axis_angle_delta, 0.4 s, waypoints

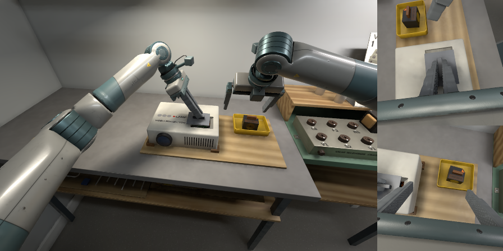R 635 -280 182, 49 -13 -86, -25 -97 0, 128. L 681 -119 134, -14 -52 -84, -97 25 0, 11. Camera 142 -13 522, 77 -9 -63, -12 -99 0

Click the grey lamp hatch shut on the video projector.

right position: -0.9 -3.1 0.4; rotation: 0.57 -0.81 0.14 0.4
left position: 0.0 0.0 0.0; rotation: -0.58 -0.15 -0.80 0.5; gripper: 0.0
